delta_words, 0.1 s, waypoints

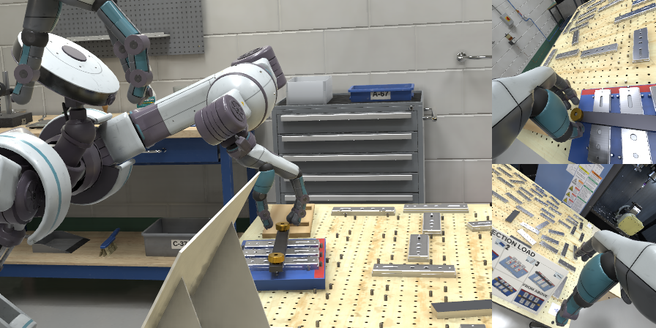R -192 78 903, 0 100 0, 98 0 -22, 119, tips 21 -14 152, 30 130 154, 6 130 155. L 49 443 1654, 0 100 0, -90 0 -44, 40, tips 22 -28 153, 34 -88 154, 9 -89 155. Camera 521, -1 19 98, 100 6 0

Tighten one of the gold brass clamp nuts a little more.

R right 1t500500500i500500500m500500500 L right 1 down 6 away 1 tipaway 0 close 1t500500500i500501500m499499499
